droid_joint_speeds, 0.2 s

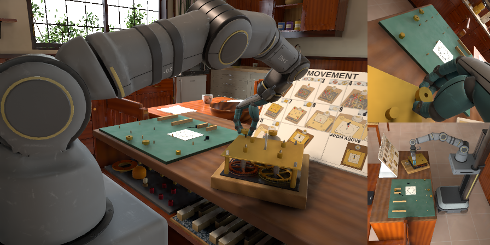R joints 17 65 33 47 8 73 -94, 597 78 105, 0 0 -100, 0 100 0, 17, tips 13 25 104, 20 54 105, 5 54 105. Torso joints 592. Base. Camera -28 -344 323, 65 71 -26, 74 -67 1

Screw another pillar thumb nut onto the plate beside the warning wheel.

[0.00, -0.03, 0.00, -0.02, 0.00, 0.04, 0.02, 0.97, 0.000, 0.005, 0.000, 0.000, 0.000, 0.000, 0.000, 0.000, 0.000, -0.001, 0.000, 0.000, 0.00]
